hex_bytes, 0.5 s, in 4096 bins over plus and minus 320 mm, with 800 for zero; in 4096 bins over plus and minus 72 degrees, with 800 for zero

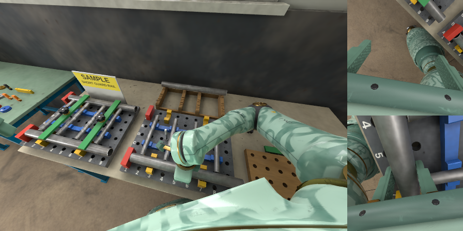R 36 469 117, 0 100 0, 23 0 97, 36. L -393 198 109, 1 100 0, 97 -1 26, 110. Base. Head -15 51. Camera 524, 0 77 63, 100 0 0

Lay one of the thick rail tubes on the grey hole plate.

82D80081A800800800FF0800800800800800800000800800800800800
